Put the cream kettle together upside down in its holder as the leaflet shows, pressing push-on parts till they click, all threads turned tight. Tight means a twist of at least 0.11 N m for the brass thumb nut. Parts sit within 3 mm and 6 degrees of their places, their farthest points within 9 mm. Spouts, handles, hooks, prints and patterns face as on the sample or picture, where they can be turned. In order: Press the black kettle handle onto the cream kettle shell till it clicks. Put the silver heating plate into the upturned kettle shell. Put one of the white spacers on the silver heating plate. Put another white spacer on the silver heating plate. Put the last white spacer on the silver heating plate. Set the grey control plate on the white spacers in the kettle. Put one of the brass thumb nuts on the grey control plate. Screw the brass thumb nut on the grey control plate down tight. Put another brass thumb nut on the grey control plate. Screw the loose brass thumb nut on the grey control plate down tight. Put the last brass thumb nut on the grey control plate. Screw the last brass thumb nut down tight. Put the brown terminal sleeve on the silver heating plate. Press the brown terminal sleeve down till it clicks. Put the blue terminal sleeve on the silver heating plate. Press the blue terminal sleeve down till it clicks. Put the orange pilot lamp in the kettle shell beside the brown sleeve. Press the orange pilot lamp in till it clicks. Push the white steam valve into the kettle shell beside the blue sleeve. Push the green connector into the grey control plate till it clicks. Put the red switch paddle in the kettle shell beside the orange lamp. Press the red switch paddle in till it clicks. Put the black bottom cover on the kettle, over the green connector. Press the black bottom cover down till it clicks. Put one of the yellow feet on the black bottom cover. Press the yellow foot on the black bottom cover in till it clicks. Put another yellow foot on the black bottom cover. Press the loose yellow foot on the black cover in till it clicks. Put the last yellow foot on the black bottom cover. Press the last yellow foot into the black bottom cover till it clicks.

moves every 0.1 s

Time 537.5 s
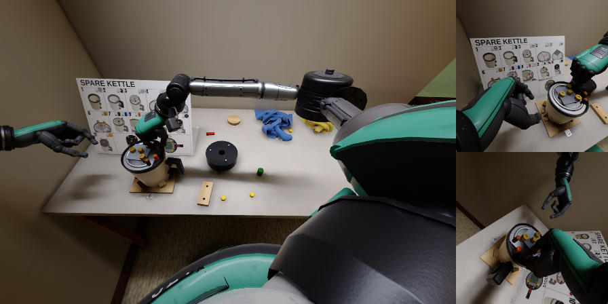C550 R443599336496600504402496482001t516534624i517555626m506545562r490543556l478542551e553548332 L396594328564577498496501400020t515477625i515429625m506457574r490460566l479461560e385549225 E468548

R501501500t503519494i503479491
Rt504523492i504475488
R501502500t504524491i505474487
R501504500
R501506500
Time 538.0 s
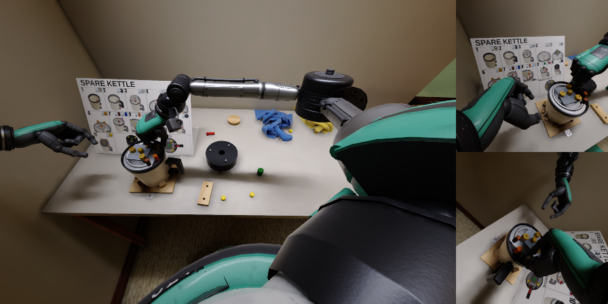C550 R444599335495600504402496482001t516534624i516555626m506545562r490543556l478542551e553548332 L396594328564577498496501400020t515477625i515429625m506457574r490460566l479461560e385549225 E468548

R502507500
R502508500
R501510501
R501511501
R502511501
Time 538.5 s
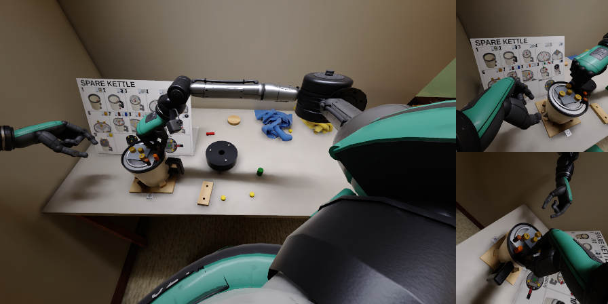C550 R443600336495600504402496482001t516534624i516554626m506545562r490543556l478542551e553549332 L396594328564577498496501400020t515477625i515429625m506457574r490460566l479461560e385549225 E468548

R502512501
R502512501
R502512501t502524490
R500500501
hold
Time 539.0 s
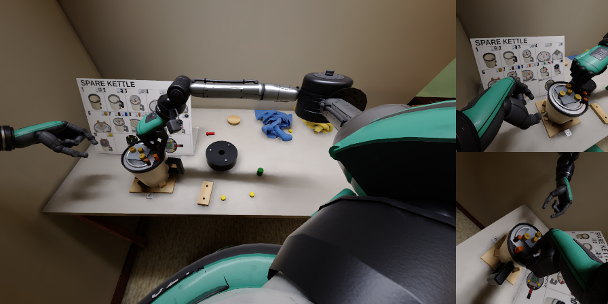C550 R444599335496600504402496482001t515534624i516555626m506545562r490543556l478542551e553549332 L396594328564577498496501400020t515478625i515429625m506457574r490460566l479461560e385549225 E468548

hold
hold
hold
L500500500
R502502500t504531486i507468482
